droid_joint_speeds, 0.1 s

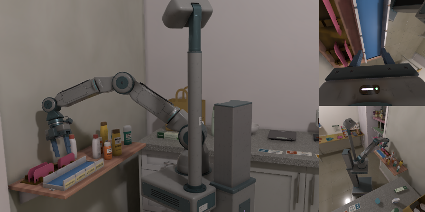R joints -31 48 14 65 6 84 -73, 478 406 1045, -39 3 -92, -84 -41 35, 57. Torso joints 572. Base. Camera -866 1088 1501, 71 -68 -17, -69 -72 -2

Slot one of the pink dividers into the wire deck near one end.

[0.14, -0.11, 0.13, 0.26, 0.19, -0.68, -0.19, 0.85, 0.000, 0.000, 0.000, 0.00]
